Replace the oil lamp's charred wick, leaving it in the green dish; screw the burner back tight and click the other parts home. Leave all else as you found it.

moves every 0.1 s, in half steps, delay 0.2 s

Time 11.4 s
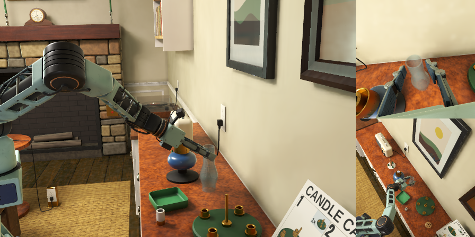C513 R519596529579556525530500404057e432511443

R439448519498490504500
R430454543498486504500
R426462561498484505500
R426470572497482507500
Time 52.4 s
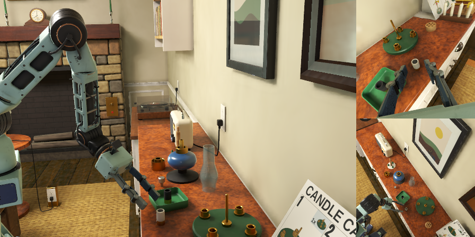C513 R472615481567560457446500416052e427491478

R527522484
R534528478
R529526480
R519518487
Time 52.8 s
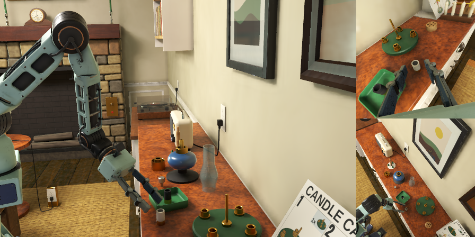C513 R476618478567560457446500416052e431495476

R510508493
hold
hold
R500500500500500500461
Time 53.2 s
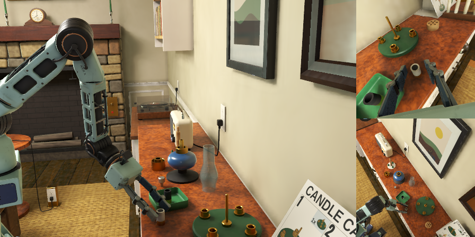C513 R480622476567560457446500416052e432497475

hold
hold
hold
hold
